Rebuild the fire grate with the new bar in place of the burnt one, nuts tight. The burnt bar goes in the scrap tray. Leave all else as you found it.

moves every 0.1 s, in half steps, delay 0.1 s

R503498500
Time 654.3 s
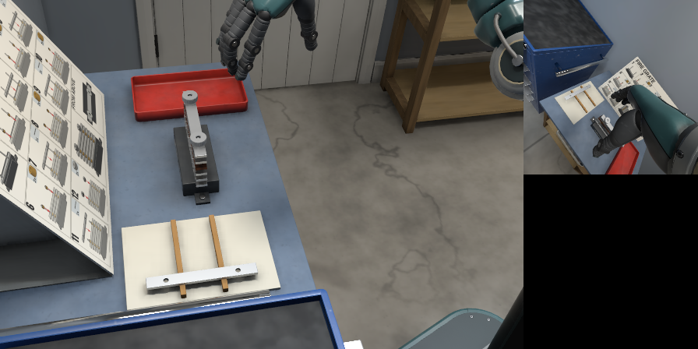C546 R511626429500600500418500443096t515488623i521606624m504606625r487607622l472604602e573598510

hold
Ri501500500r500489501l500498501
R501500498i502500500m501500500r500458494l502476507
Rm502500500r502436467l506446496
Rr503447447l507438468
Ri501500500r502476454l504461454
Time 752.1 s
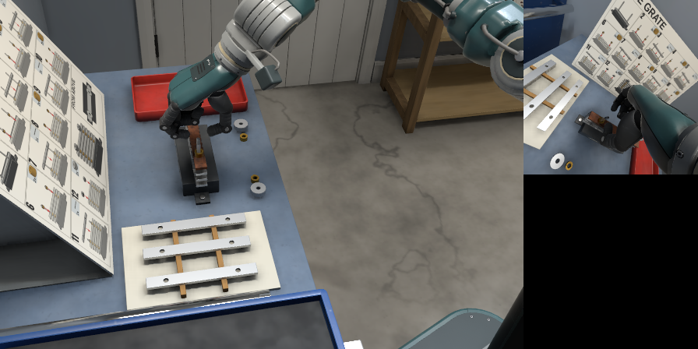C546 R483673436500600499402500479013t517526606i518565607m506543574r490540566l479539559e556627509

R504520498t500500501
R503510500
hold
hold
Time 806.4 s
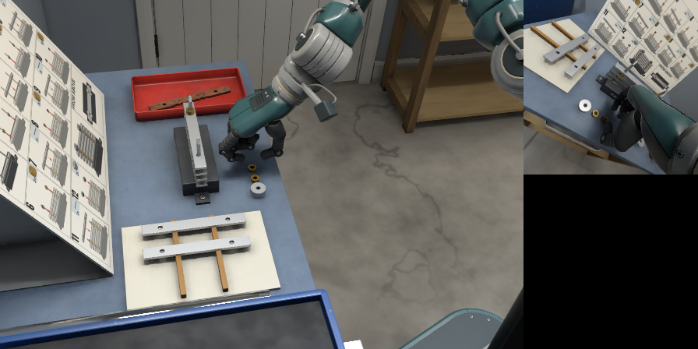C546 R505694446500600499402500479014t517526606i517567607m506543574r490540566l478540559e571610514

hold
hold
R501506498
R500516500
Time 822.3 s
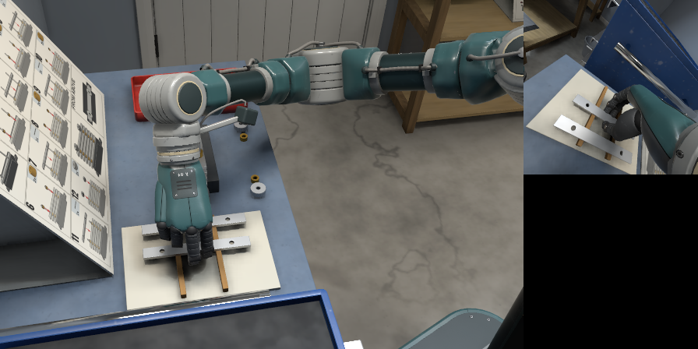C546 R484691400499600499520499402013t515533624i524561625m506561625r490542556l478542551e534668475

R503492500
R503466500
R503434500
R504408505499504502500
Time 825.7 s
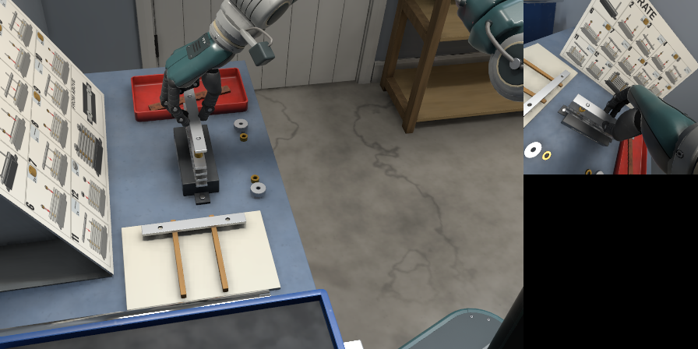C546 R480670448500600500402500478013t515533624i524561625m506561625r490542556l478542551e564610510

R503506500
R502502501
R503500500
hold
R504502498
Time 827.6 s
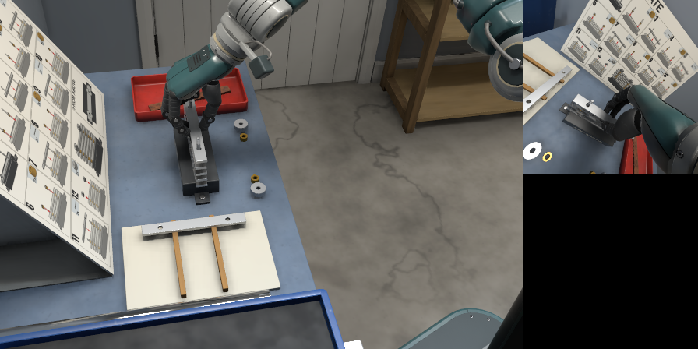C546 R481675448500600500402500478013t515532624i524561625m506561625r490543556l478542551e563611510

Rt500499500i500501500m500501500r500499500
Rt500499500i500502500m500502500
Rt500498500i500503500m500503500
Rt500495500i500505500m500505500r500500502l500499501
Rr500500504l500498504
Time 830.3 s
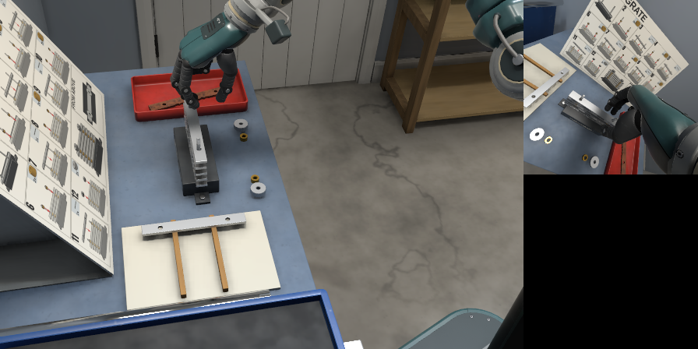C546 R486664453500600500402500478027t515526624i524567625m506568625r490540566l479539560e572603512

R501498498
R500498497
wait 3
Ri500501500
Rt500495501i499507502m500496497
Rt500483502i497520503m499483485
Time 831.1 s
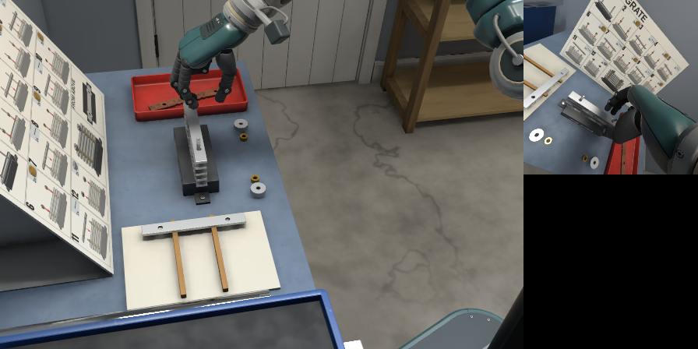C546 R485664452500600500402500478028t515525625i524569626m506567625r490540566l479539560e571604512

Rt500471500i495530500m499478468
Rt500468498i495530497m500480459
Rt500477497i493519496m501493466
Rm501498484
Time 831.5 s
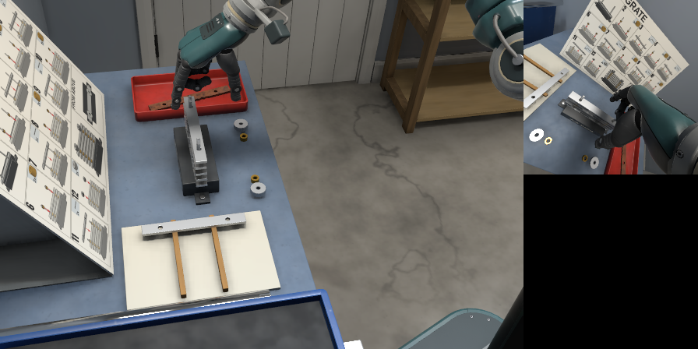C546 R485664452500600500402500478066t515492624i518603625m506543582r490540566l479539560e571604512

Ri497502499m500499494
Rm500500497
R504498501
R508498503m500501498
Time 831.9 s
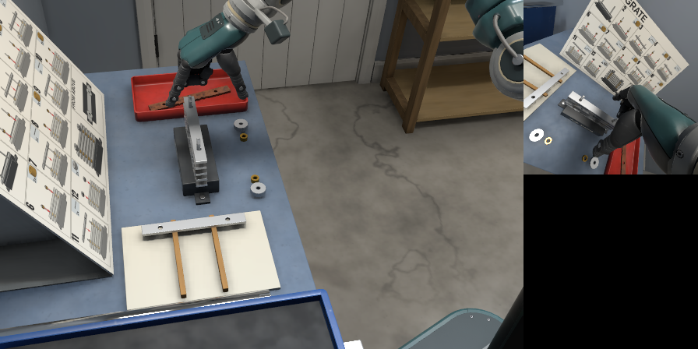C546 R485664453500600500402500478071t515488623i515604624m506543575r490540566l479539560e572603512

R514496508t500508501i500497501
R524496515t500513501i500491501
R530498523t500515500i500488501
R535498527497502500500t500512495i500490500
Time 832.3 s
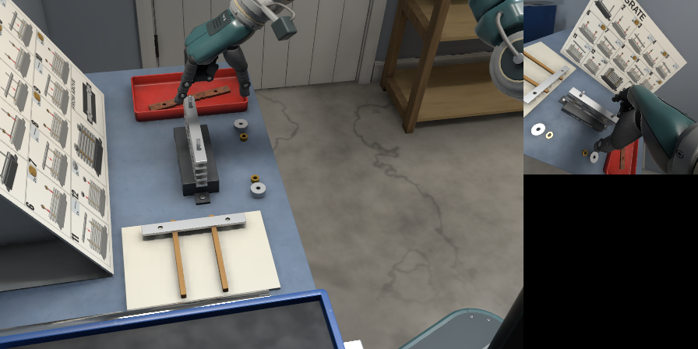C546 R489664456500600500402500478054t515500624i515595627m506544575r490540566l479539560e577601513

R538502529t500512488
R538508529t501512484i500494491
R535518527t501509487i500489484
R530528523t501511492i501489483
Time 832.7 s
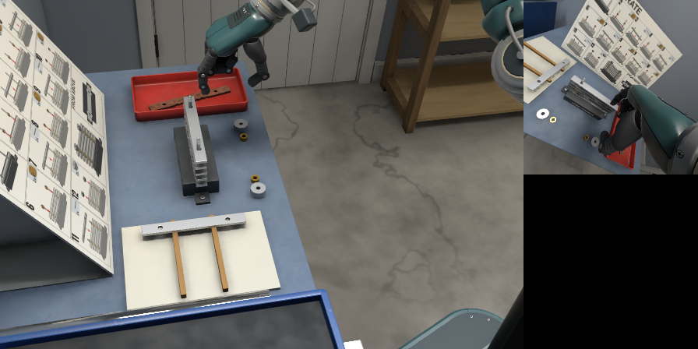C546 R497666462500600499402500479033t516515609i515583618m506544575r490540566l479539560e587597514

R524538518t501510497i501491489
R518546513t501506499i502490496
R512550507t500502500i501491499
R508550503i501495500
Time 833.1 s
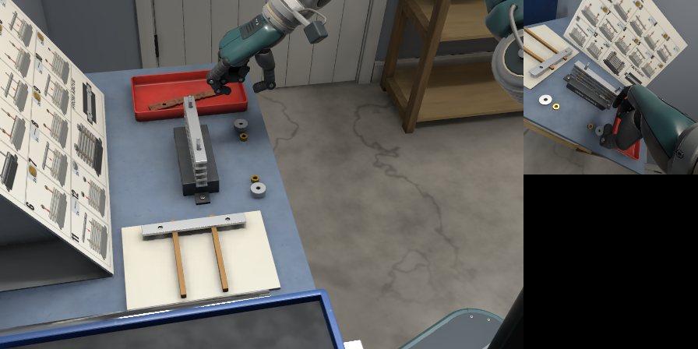C546 R500675465500600499402500479019t517523606i517571608m506544575r490540566l479539560e589597514

R504548501i500497500
R503546500
R501544498i500499500
R501544498t500502499i500497499m500500499r500500499l500500499
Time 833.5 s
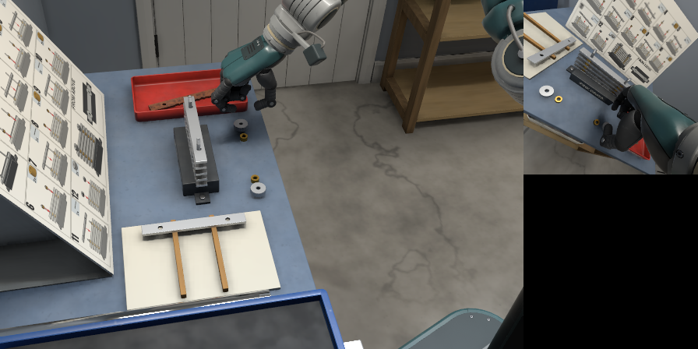C546 R501685465500600499402500479017t517523606i517568608m506544574r490540566l479539560e585600515

R501542498t500502500i500499500m500500499r500500501l500501500
R501538498t500503499i500497499r500500499
R501532498t501506498i501495498m500500498r500500498l500501498
R503524500t501501500i500501500m500500501r500499500l500499500
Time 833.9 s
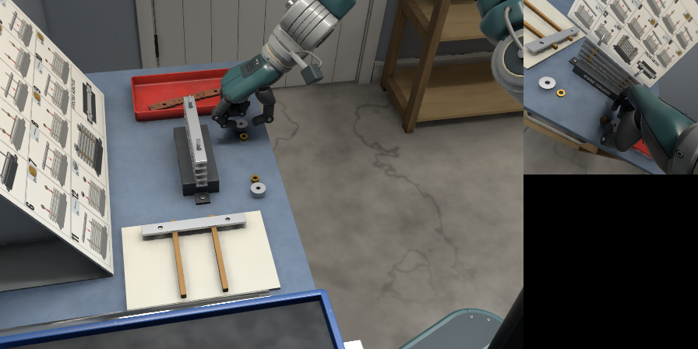C546 R501693465500600499402500479013t517527605i518565607m506543573r490540565l479540559e582604516

R503516500r500500501
Rl500500501
R501502498l500500501
hold
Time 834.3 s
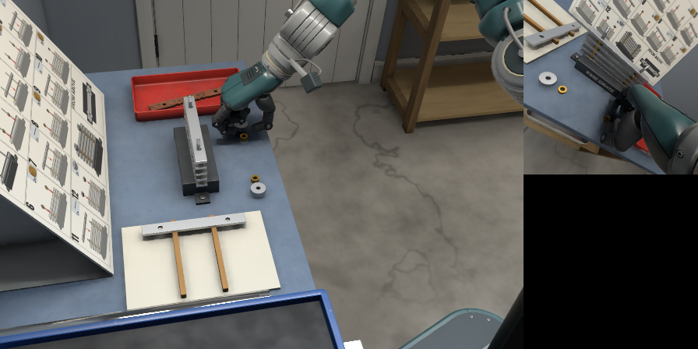C546 R501695465500600499402500479014t518526606i517568607m506543574r490540566l478539560e581605516

hold
R501508498
R501516498
R501518498
R500512500
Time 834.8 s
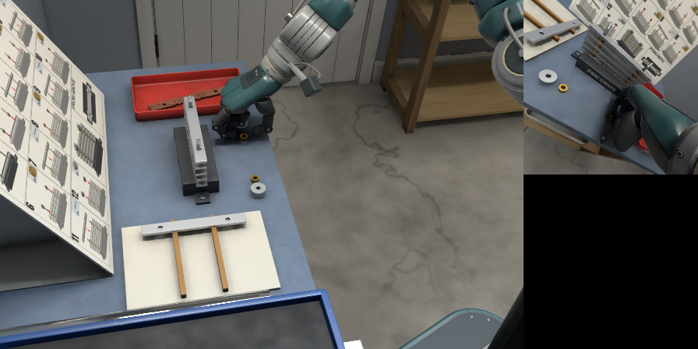C546 R501698465500600499402500479014t518526606i517568607m506543574r490540566l478539560e580607516

R501508498
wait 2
Rt500502500i500498500
Rt500505500i500496500
hold
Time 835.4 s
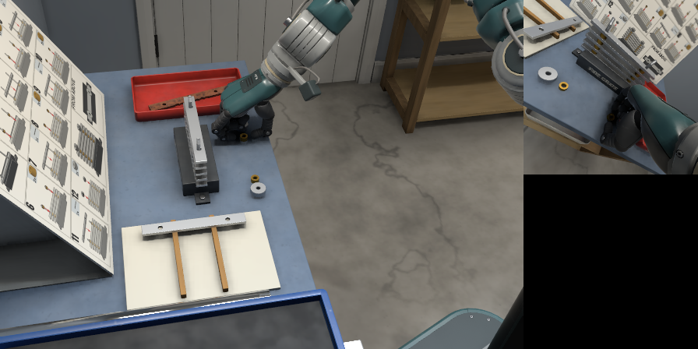C546 R501699465500600499402500479013t518527606i517567607m506543574r490540566l478539560e579608516

Ri501495500
Ri501495500
Rt500501500
Rt500502500i500495500
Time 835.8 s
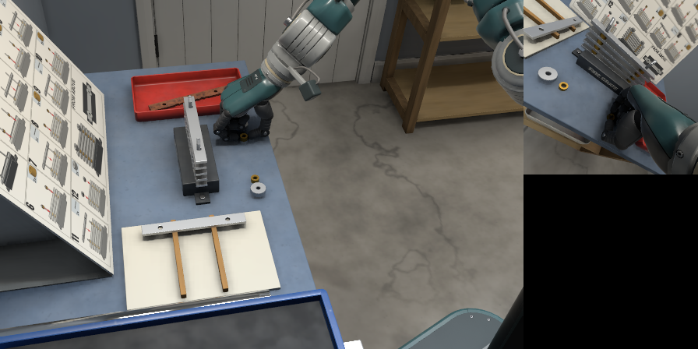C546 R500699465500600499402500479006t518532606i518561608m506543574r490540566l478539560e579608516

Rt500503500i500495500
Rt500503500
Rt500499500i500499500
Rt501502498i501497498m500500498r500500498l501500498
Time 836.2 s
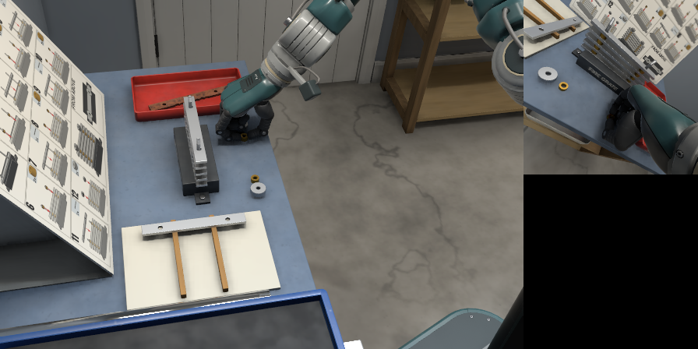C546 R500699465500600499402500479002t517533607i518558608m506543574r490540566l478539560e579608516

Rt501505497i501495496m500500497r500500497
Rt501506497i501494496m500500497l501501497
Rt500507497i501493497m500500497r500500497l501500497
Rm500500497r500500497l501500497
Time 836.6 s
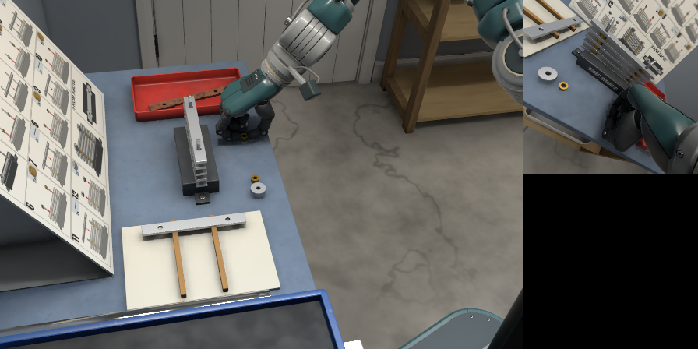C546 R501699465500600499402500479002t518534606i518558607m506543571r490540564l479539557e579608516

Rm500500497r500500497l500500498
Rm500500497r500500497l500500498
hold
Rm500500497r500501497l500501498
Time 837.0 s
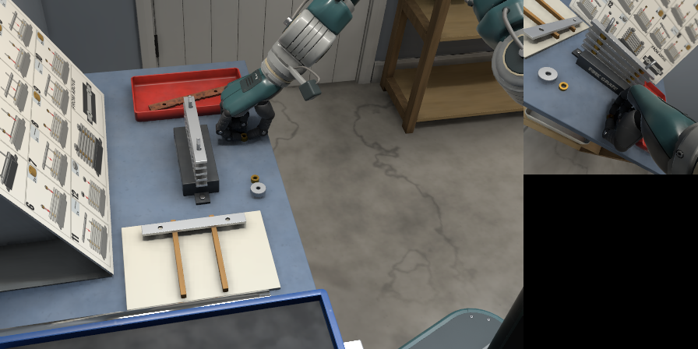C546 R500699465500600499402500479002t518534606i518558608m506544567r490540559l479539554e579608516

hold
Rm500500497r500501498l500501498
hold
R502502501m500501498r500501499l500501499
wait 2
Rm500501499r499501499l500501499
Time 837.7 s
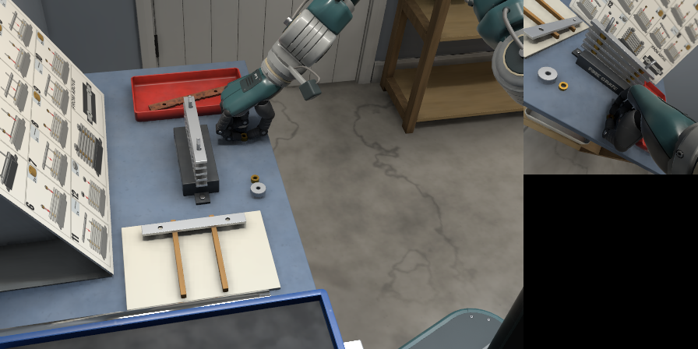C546 R500699465500600499402500479002t518534606i518558608m506545563r490542557l478541551e580608516

R501502498
R501490498
R501468498
R501442498
R502422497
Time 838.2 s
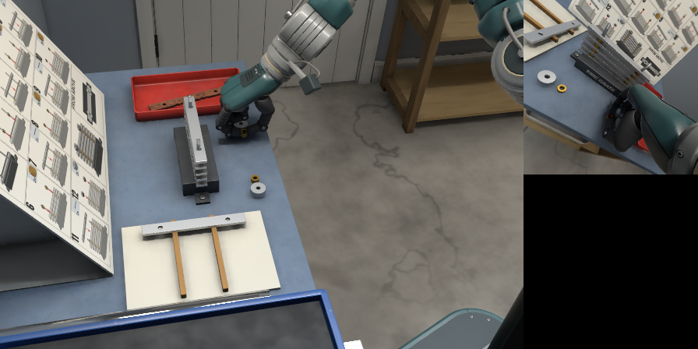C546 R500693466500600499402500479003t518534606i518558608m506545562r490542556l478542551e582604516

R498408496
R491400496
R473406492
R451424488
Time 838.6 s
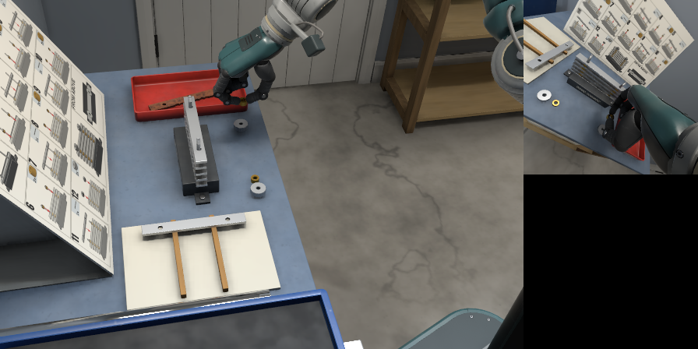C546 R498673465500600499402500479002t518534606i518558608m506545562r490542556l478542551e587596513

R428450483
R412478481
R419502481
R445516486
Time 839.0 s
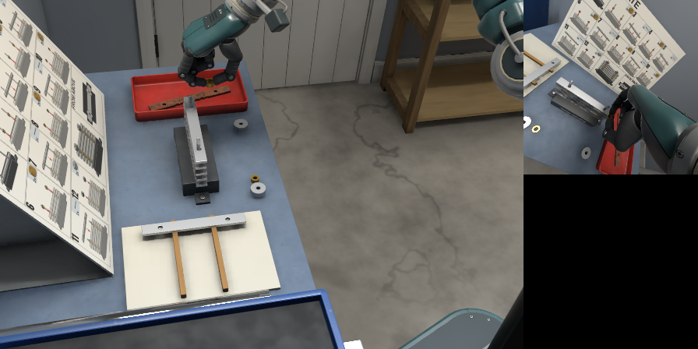C546 R481667462501600499402501479002t518534606i518558608m506545562r490542556l478542551e573603512

R473516492
R491506496
R500500500
hold
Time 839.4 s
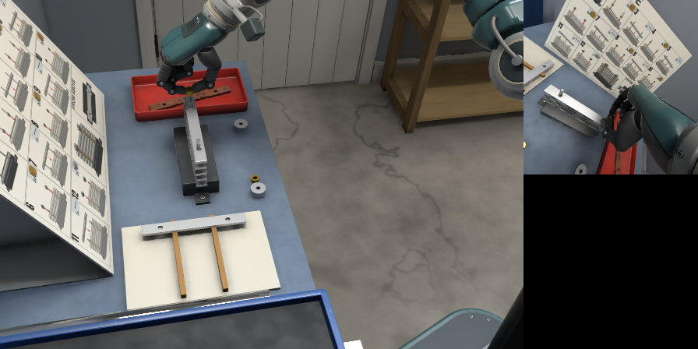C546 R477669461500600499402500479002t518534606i518558608m506545562r490542556l478542551e569606512

hold
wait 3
R504496498
hold
hold
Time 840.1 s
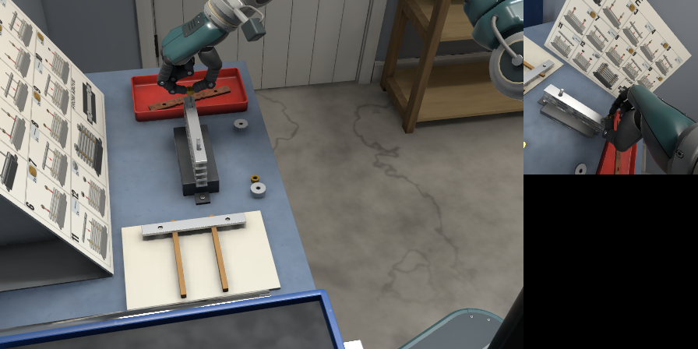C546 R478669461500600499402500479002t518534606i518558608m506545562r490542556l478542551e570606512

hold
R501500498
R501502498
R502506497
R504510498
R504512498
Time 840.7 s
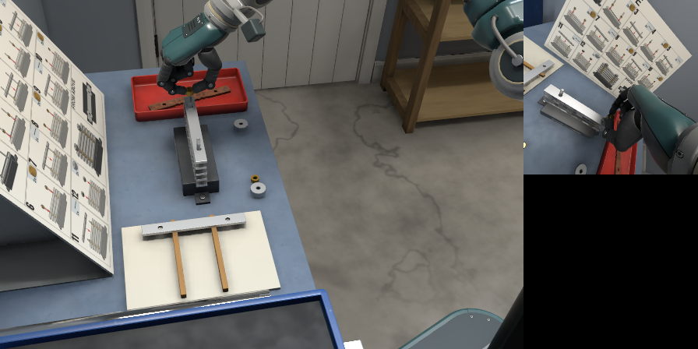C546 R478670461500600499402500479002t518534606i518558608m506545562r490542556l478542551e569606512

R503510500
R501510498
R501510498
R503510500
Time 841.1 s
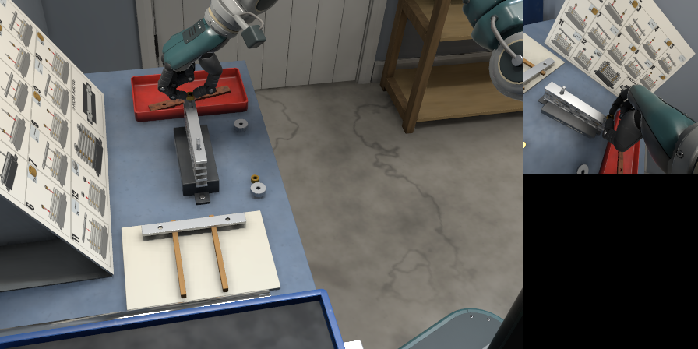C546 R478673461500600499402500479002t518534606i518558608m506545562r490542556l478542551e569607512

R503510500
R503510500
R501512498
R501510498
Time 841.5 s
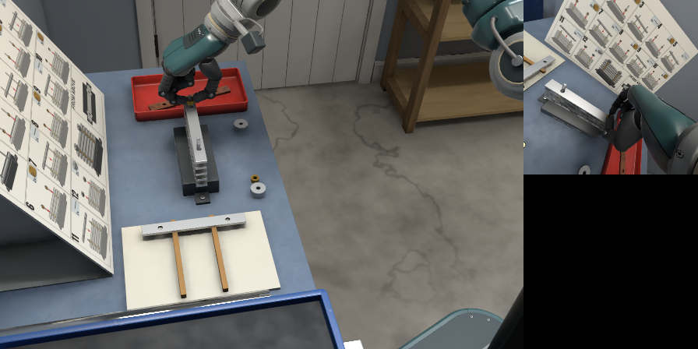C546 R478675461500600499402500479002t518534606i518558608m506545562r490542556l478542551e568607512

R503506500
Rt500504498i501495497
Rt500501500i500499500
Rt500499500i500501500
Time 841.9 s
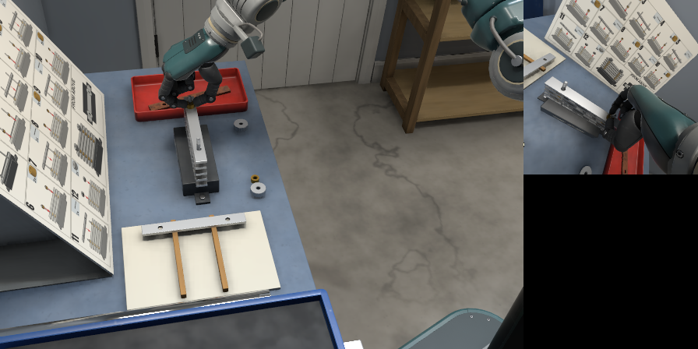C546 R478677461500600499402500479003t518534606i518558608m506545562r490542556l478542551e568607512

Rt500498500i500502500
Rt500497500i500502500
Rt500497500i500503500
R502500497t500494500i499508499m500499503r500499502l500499501
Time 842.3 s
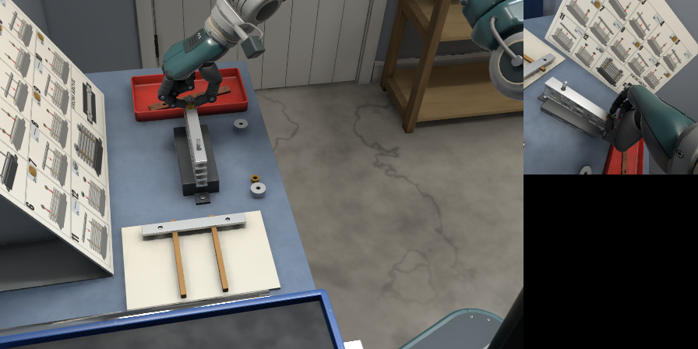C546 R478676461500600499402500479006t517531606i518560608m506545562r490542556l478542551e568607512

Rm500499506r501497503l501498505
Rr500498506l500499503
R503498500m500500506l501498505
Rm500500506r500500503l501499504
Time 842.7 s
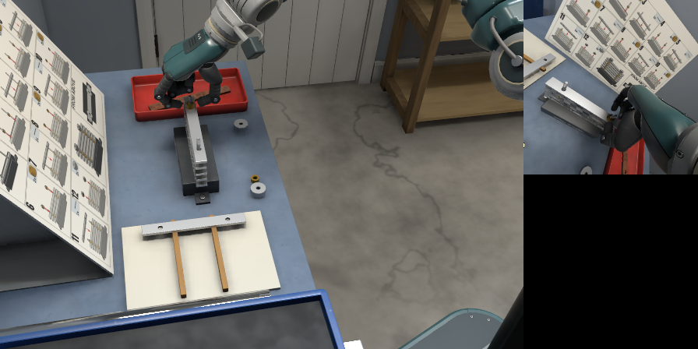C546 R478677460500600499402500479014t517526606i517567607m506544568r490540560l478540554e568607512

Rr500500502l501499504
Rm500499503r500500502l500500502
Rr500500502l500500502
Rm500500501r500500502
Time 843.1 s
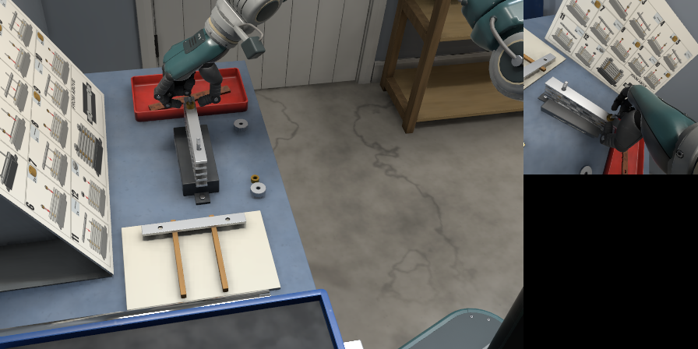C546 R478677460500600499402500479014t518526606i517567607m506543574r490540564l478539559e568607512

R503492500r500500502
R503470500
R506452495
R523454483
R544470468
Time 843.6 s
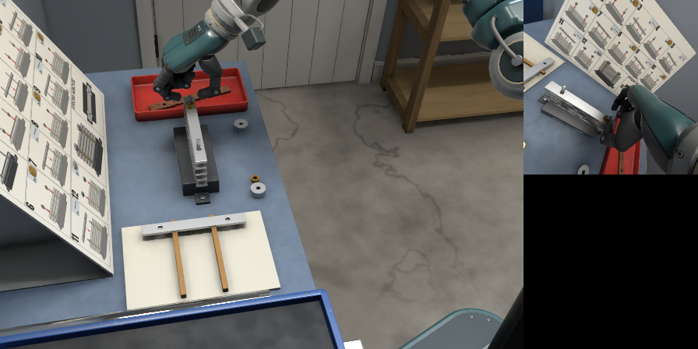C546 R478670460500600499402500479014t518526606i517567607m506544574r490540566l479539560e570605512

R563484453
R576496442
R583500437
R580510440
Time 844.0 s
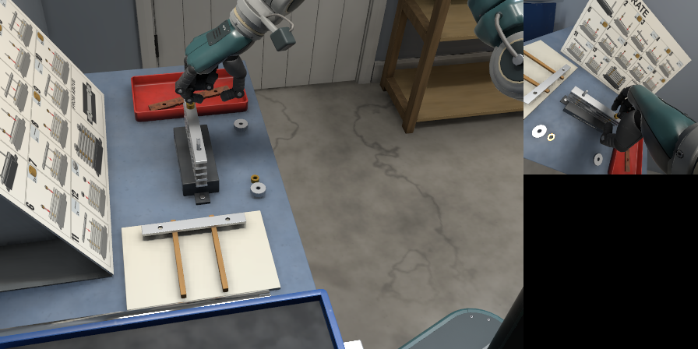C546 R492668450500600499402500479014t518526606i517567607m506544574r490540566l479539560e575600512

R569532449
R553558463
R533582477
R518590486
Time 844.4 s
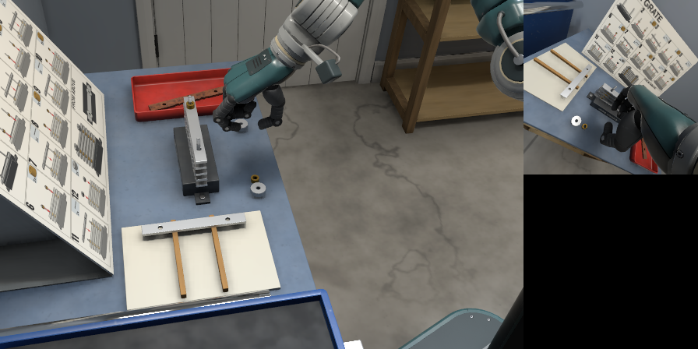C546 R505676441500600499402500479014t518526606i517567607m506544574r490540566l479539560e573602512

R508582493500500500500
R504564498
R503546500
R503530500
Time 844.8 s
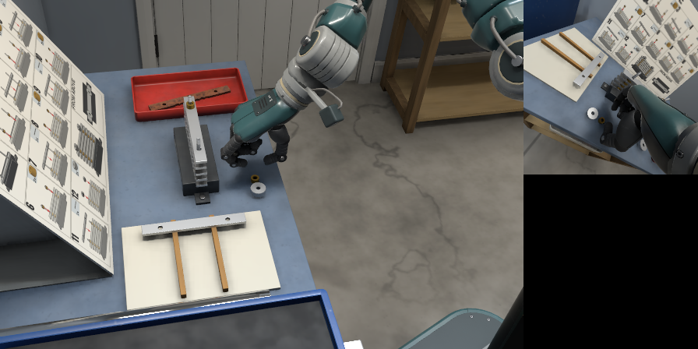C546 R506692440500600499402500479014t518526606i517567607m506544574r490540566l479539560e567609512

R501514498
hold
hold
R503508500
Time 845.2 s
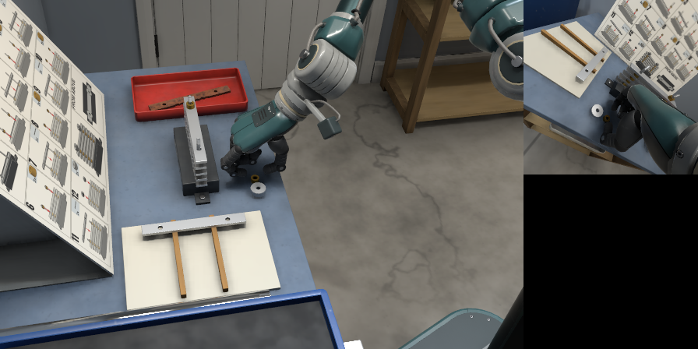C546 R506695440500600499402500479014t518526606i517567607m506544574r490540566l479539560e566611512

R503516500
R503518500
R501514498
hold
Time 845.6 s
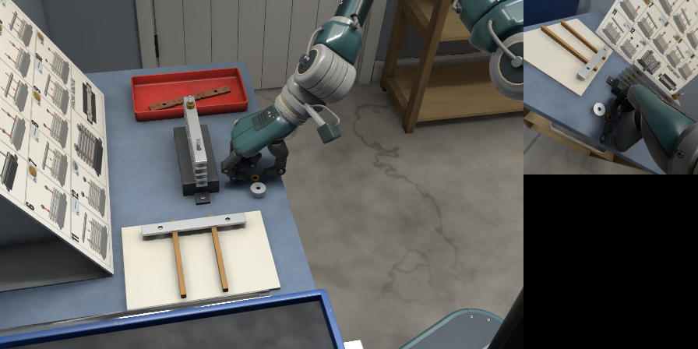C546 R506698440500600499402500479014t518526606i517567607m506544574r490540566l479539560e565612512

hold
R503498500
Rt500505500i500496500
hold
Ri501496500
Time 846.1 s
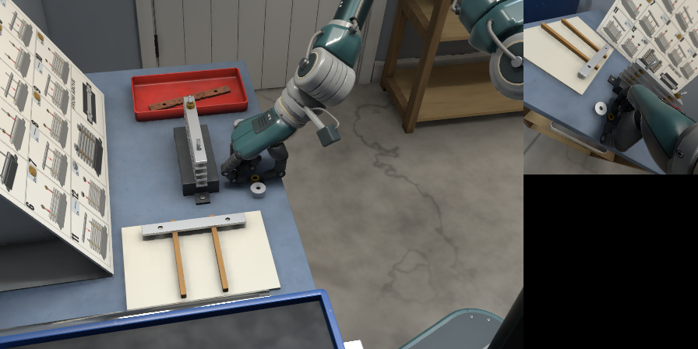C546 R506698440500600499402500479012t518528606i517566607m506544574r490540566l479539560e565613512

Rt500502500i501495500
Rt500501500
Rt500501500i500496500
Rt500502500i500495500
